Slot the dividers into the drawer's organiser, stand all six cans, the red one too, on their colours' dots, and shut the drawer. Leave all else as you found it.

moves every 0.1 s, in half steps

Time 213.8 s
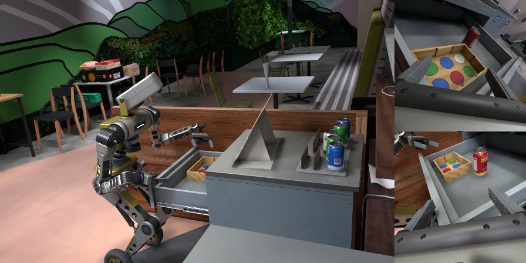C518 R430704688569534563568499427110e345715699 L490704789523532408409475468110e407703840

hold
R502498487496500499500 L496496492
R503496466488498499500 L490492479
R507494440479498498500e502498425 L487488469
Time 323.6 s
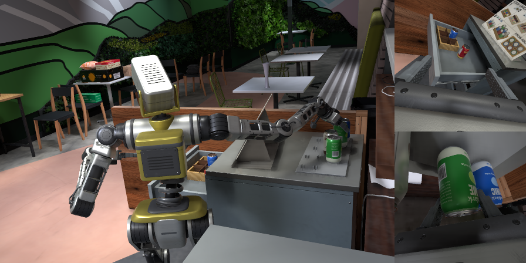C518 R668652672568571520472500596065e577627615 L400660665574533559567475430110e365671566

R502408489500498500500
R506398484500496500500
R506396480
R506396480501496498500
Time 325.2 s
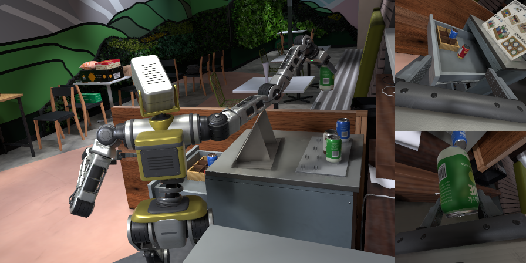C518 R650579673565571527462501592065e570587628 L400660665574532559567475430110e365671566

hold
hold
hold
B500500501
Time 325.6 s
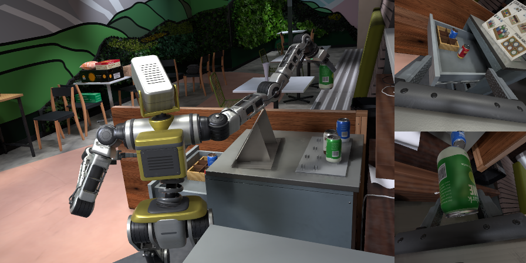C518 R650578674565571527461501592065e569586628 L400660665574533559567475430110e365671566

B500500506
B500500517
B500500530
R496496502 B500500542
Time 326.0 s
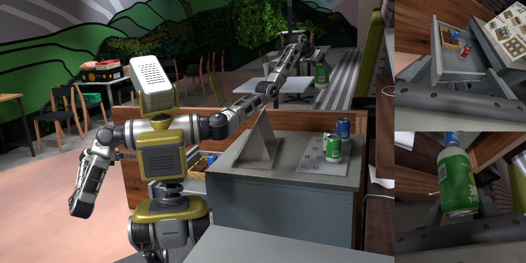C518 R645578683564571530457500590065e567586634 L396660662571533562570475433110e366671562

R496496502 L498500499 B500500552
R496496502 L497500498 B500500561
B500500568
R497496501 B500500574
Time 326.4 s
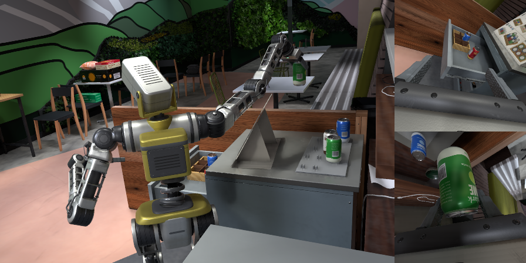C518 R623578715557571541442500581065e555586652 L382660650559533574581475446110e370670547

R497498501 B500500577
B500500578
B500500577
B500500574
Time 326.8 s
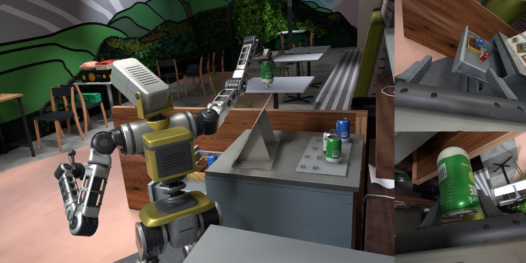C518 R587578750547571553425501566065e535586674 L367660632541533585591475466110e379670528

B500500569
B500500562
B500500554
R502496497 B500500543
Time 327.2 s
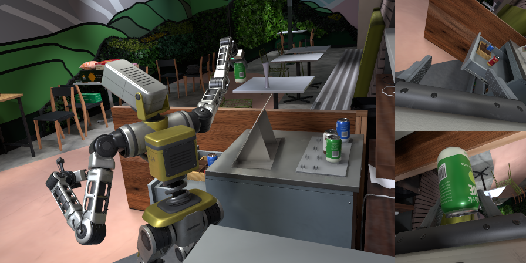C518 R552578772536571560414501551065e515586687 L358660614524532591595475484110e390670515

B500500532
R504498498 L502500501 B500500519
R504498498 B500500508
R505498496 L501500503
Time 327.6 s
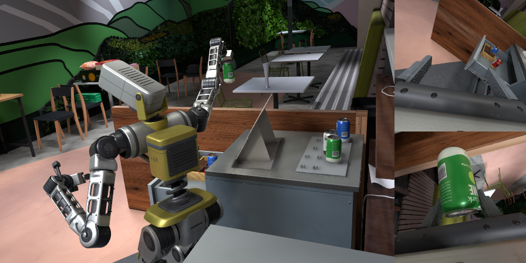C518 R539578778532571563411501545065e508586691 L356660608518533593596475490110e394671511

hold
R498498499
hold
hold
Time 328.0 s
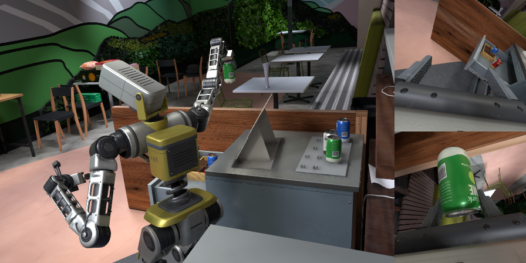C518 R540578778532571563411500545065e508586691 L356660609518532593596475490110e394671511

hold
R490516501500498500500
R479536503
R468562508500496500500
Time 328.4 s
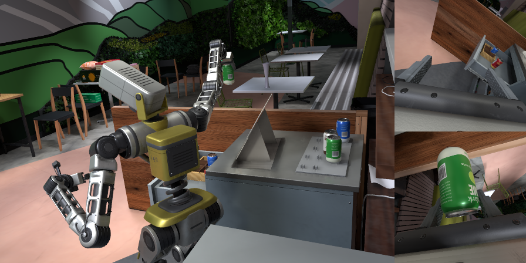C518 R538582778531571563410500544065e509592692 L356660609518532593596475490110e394671511

R460580509500492500500
R456592509500492500500
R454596508500492500500
R456598509500490500500
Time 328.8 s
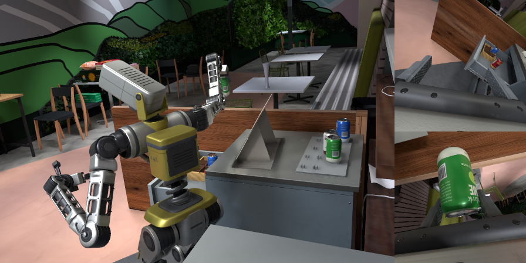C518 R529601781528571565408500539065e513612693 L356660609518533593596475490110e394671511

R460600507499490502500
R466602504499490502500
R474604502500490500500
R481606499500490500500
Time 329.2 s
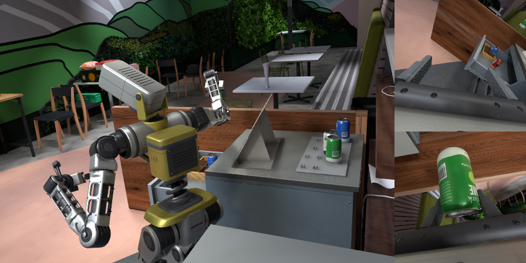C518 R521623782523571567405500532065e518628688 L356660609518533593596475490110e394671511

R482606498500490500500
R482604498500490500500
R481604499500492500500
R480606501500494500500
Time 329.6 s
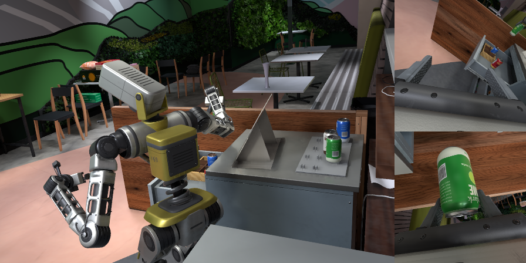C518 R518646782518571569403500525065e520641682 L356660609518533593596475490110e394671511

R478606500498494499500
R478604500498494499500
R480604501500494500500
R480606501500494500500
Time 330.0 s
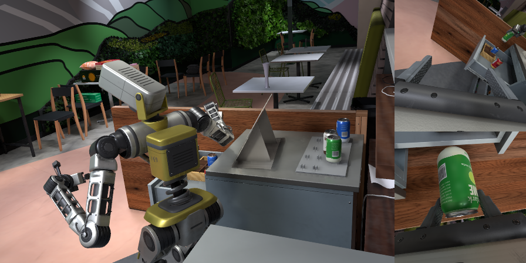C518 R513669783515571569402500521065e518651677 L356660609518533593596475490110e394671511

R483604501500494500500
R488600499
R494592498
R497570498
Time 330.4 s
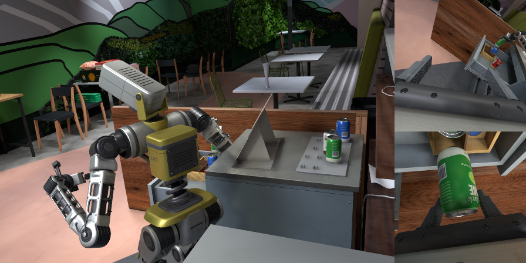C518 R510691783513571569402500518065e514657673 L356660609518533593596475490110e394671511

R498546499
R498520499
R500504500
hold
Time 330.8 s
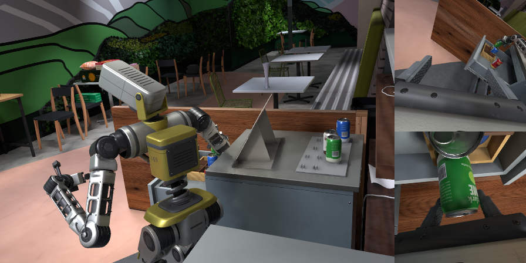C518 R510698783513571569402500518065e513658673 L356660609518533593596475490110e394671511

hold
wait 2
R501494498
hold
hold
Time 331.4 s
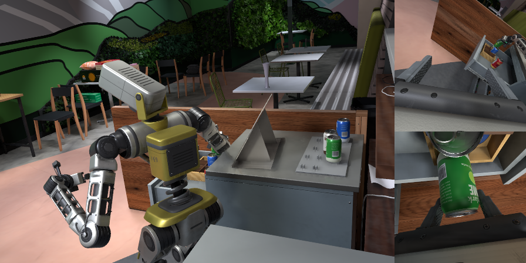C518 R510698783513571569402500518065e513658673 L356660609518532593596475490110e394671511

hold
Re509494501
R500496500e521484504
Re532476507
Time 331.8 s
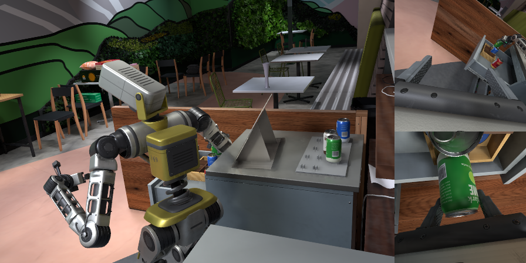C518 R510697783513571569402500519065e515656673 L356660609518532593596475490110e394671511

Re535470509
Re532468509
Re529466510
Re527464511
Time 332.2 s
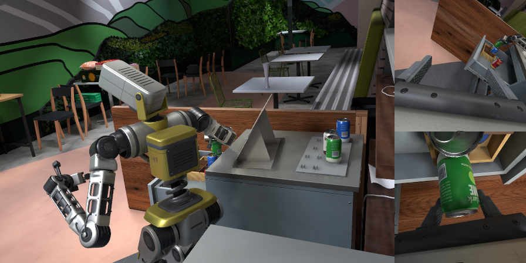C518 R510698783513571569402500519065e521650675 L356660609518532593596475490110e394671511

Re523464513
Re519466511
Re516466513
Re513466513
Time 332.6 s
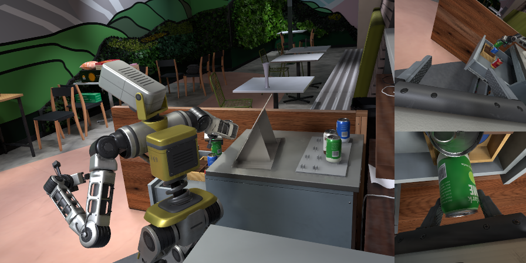C518 R510698783513571569402500519065e525643678 L356660609518532593596475490110e394671511

Re511466512
Re508472510
hold
hold
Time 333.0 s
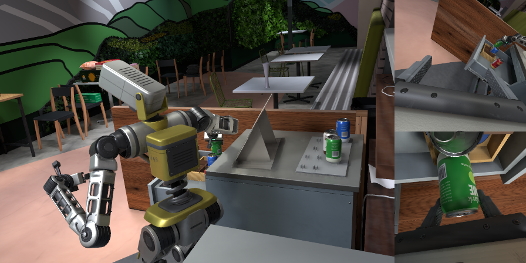C518 R510698783513571569402500519065e527637680 L356660609518532593596475490110e394670511

hold
R501514498
R501530498
R500548500
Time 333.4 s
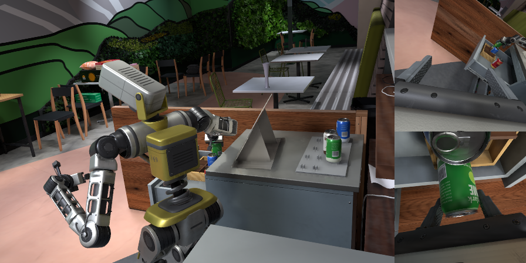C518 R511702783513571569402500518065e526639680 L356660609518533593596475490110e394671511

R500554500
R498552499
R499544497
R499534497
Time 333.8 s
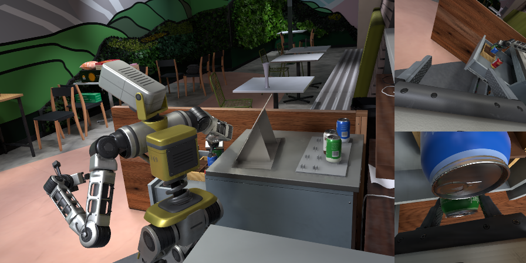C518 R511713783513571569402500519065e519645680 L356660609518533593596475490110e394671511

R500526500500500500514
R500512500500500500512
hold
hold
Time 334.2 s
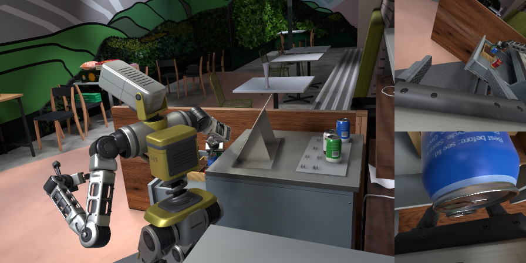C518 R511715783513571570402500518077e517647680 L356660609518532593596475490110e394670511

R499498497
R497486486
R494470472
R490446457e574456482
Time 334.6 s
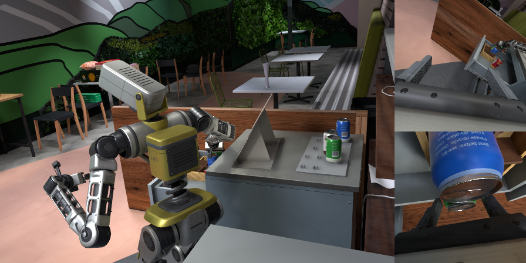C518 R510711779513571570402500519077e522645678 L356660609518532593596475490110e394671511

R478428454497498501500
R461418476494496501500
R446414509492494502500
R443410527489492502500
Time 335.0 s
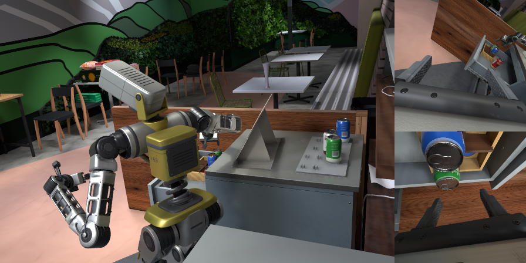C518 R501693776510573567401500515077e531635678 L356660609518532593596475490110e394671511

R446406527489492502500
R454400522490492501500
R459398518490492501500
R467396514490492501500
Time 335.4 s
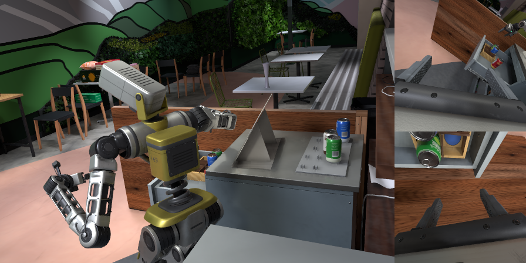C518 R491672781506579562400500509077e525632683 L356660609518532593596475490110e394671511

R472394510490492501500
R476392508490492501500
R475392505490494501500
R476392501490494501500
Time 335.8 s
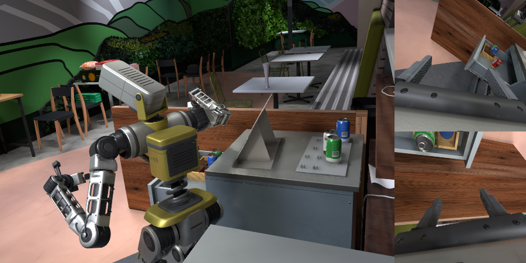C518 R486649782502583556400500504077e518626689 L356660609518532593596475490110e394671511

R471394497490494501500
R467394495490494501500
R464396493491494499505
R462396489489492498500
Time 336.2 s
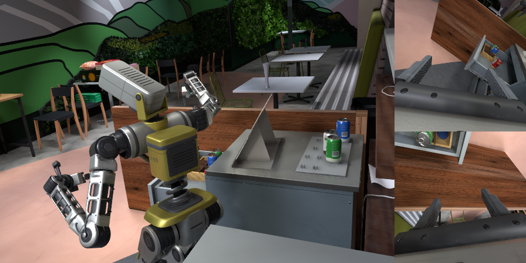C518 R479626780499587549400500499082e506615695 L356660609518532593596475490110e394671511

R460398488488492499500
R458402487490492501500
R461410486491494499500
R469430489494496498500
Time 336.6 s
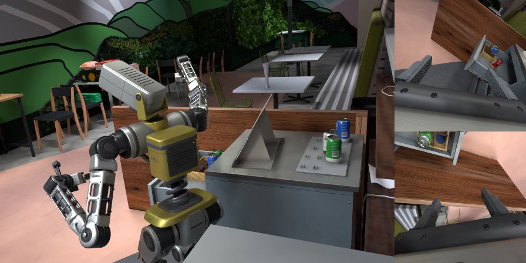C518 R470606777497591542400500493082e491597696 L356660609518532593596475490110e394671511

R478452493496496499503
R489478498
R496492499500500500497
R500500500
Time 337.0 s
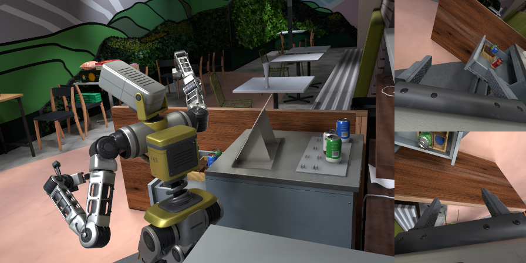C518 R468602777497591541400500492080e485589694 L356660609518532593596475490110e394671511

hold
hold
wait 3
R500502500
R500504500
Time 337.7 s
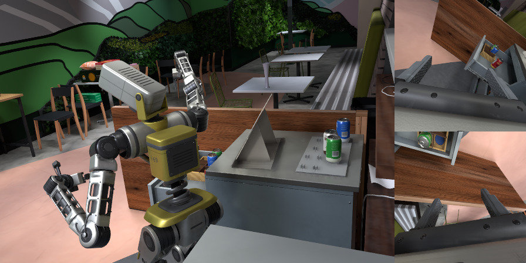C518 R468602777497591541400500492080e486589694 L356660609518532593596475490110e394671511

hold
hold
hold
B500500498
B500500491
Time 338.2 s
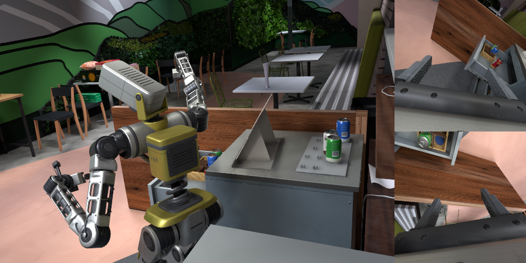C518 R469602777497591541400500492080e486590695 L356660609518532593596475490110e394671512

B500500481
B500500470
R503500499 L502500501 B500500461
B500500452
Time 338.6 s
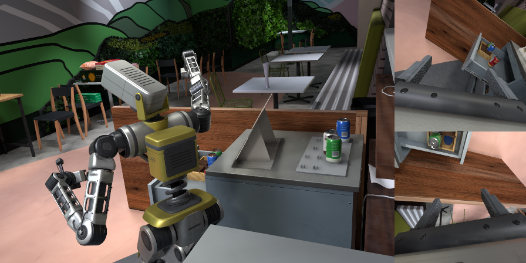C518 R485602775500591541400500500080e496590692 L359660617526532591595475482110e389671517

R503500499 B500500444
B500500437
R503500499 B500500431
L501500503 B500500426
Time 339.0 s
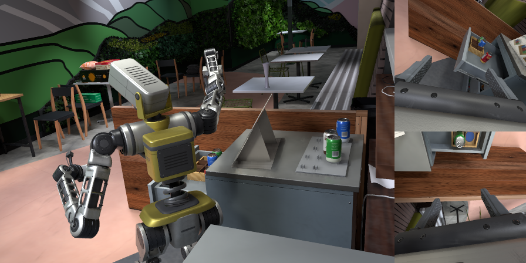C518 R521602766508591541402500518080e516590682 L368660633542532585590475465110e379671530

B500500422
B500500419
B500500418
B500500418
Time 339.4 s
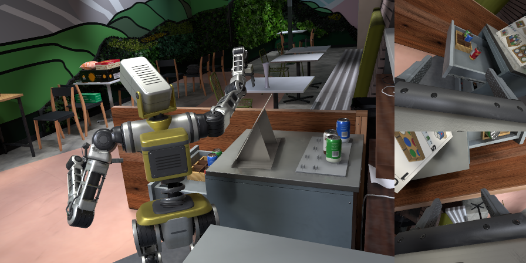C518 R564602744517591538409500541080e539590664 L384660652561532573579475445110e369671549

B500500420
B500500423
B500500427
L498500499 B500500432
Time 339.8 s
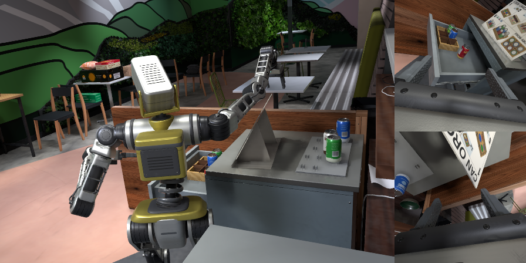C518 R599602715525591533421500561080e557590642 L403660666576532557565475428110e365671569

B500500439
B500500446
R499500502 B500500454
B500500463
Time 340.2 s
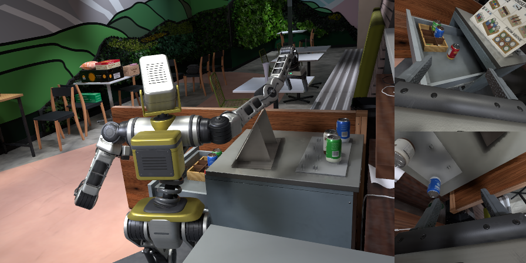C518 R620602689530591528432500573080e566590625 L418660673584533543552475418110e365671584

L498500499 B500500473
R499500502 B500500484
R498500503 L498500499 B500500493
hold
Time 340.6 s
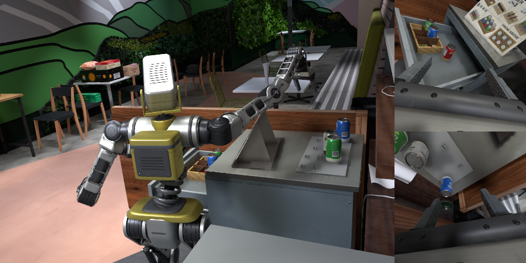C518 R625602680532591527436500577080e568590618 L423660675586533539547475416110e365671589

hold
R500500500
hold
hold
R509516494501502498500
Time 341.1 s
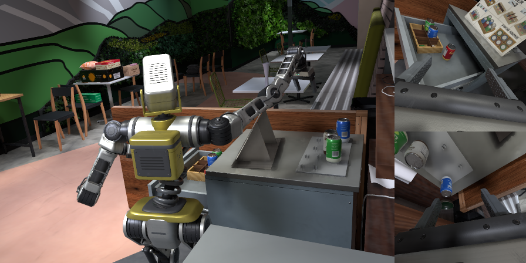C518 R625602680532591527436500577080e568590619 L423660675586532539547475416110e365671589

R519536486502506497500
R532558473504510493500
R536572464507514493500
R539578449506516494500
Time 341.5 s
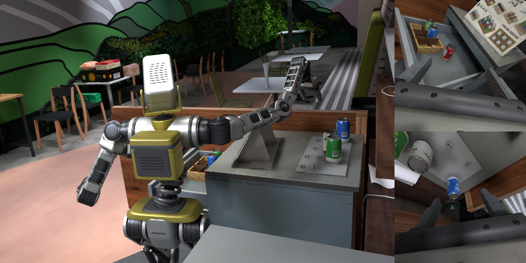C518 R632615674538588527443500582080e576604611 L423660675586532539547475416110e365671589

R535578437502520497500
R529568423499522502500
R523560415498522503500
R519558417496508507500
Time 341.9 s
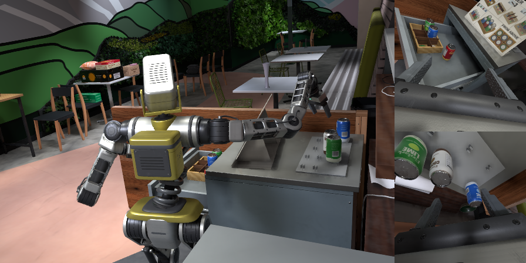C518 R638630657542589520456500590080e582617595 L423660675586532539547475416110e365671589

R517558427496494509500
R516546448496488509500
R511530466496490507500
R504516483498494503500
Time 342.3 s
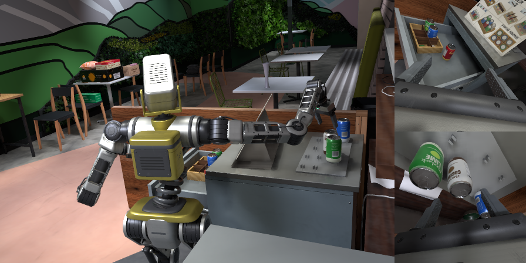C518 R641638647535591521450500586080e584620583 L423660675586532539547475416110e365671589

hold
hold
hold
hold
R503514502
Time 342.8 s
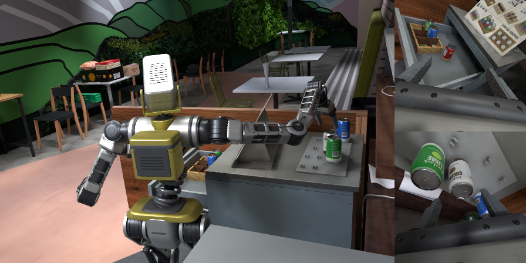C518 R641639647535591521449500586080e584620582 L423660675586532539547475416110e365671589

R507528507
R512546511e499508502
R516556513e498510503
R517556514
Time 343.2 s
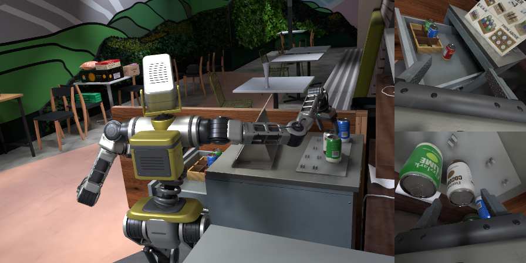C518 R643647649535591521449500586080e584621583 L423660675586532539547475416110e365671589

R516552513
R513540509
R511528505
R505516503
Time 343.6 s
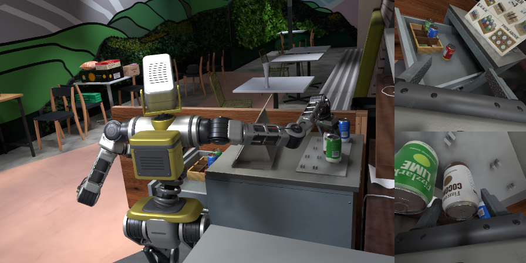C518 R646656651535591521449500586080e583624585 L423660675586532539547475416110e365671589

hold
R500500500
R500498500500500500460
R500498500500500500460
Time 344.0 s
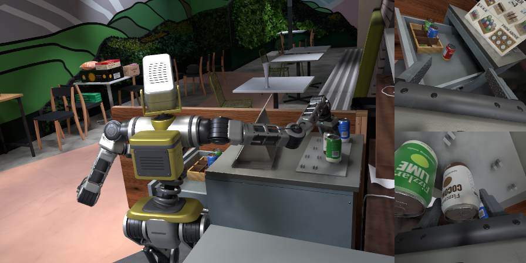C518 R646657651535591521449500586065e583624585 L423660675586532539547475416110e365671589

R500500500500500500460
R500500500500500500490
R500496500500500500490
R500480500500500500490
R498458503
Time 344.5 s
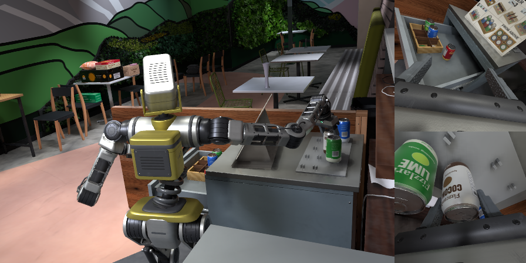C518 R646655651535592520449500586065e583624586 L424660675586533539547475416110e365671589

R489432517500496500500
R477414531500492500500
R464410546501486498500
R457412553501484498500
